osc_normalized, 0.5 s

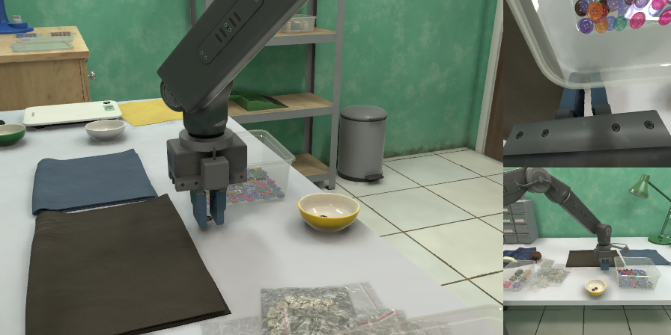R 482 307 22, 5 0 -100, 0 -100 0, 13. Camera -156 472 334, 88 -32 -35, -34 -94 -1

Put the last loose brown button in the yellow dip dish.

[-0.159, -0.531, 0.230, 0.000, 0.000, 0.000, 0.99]
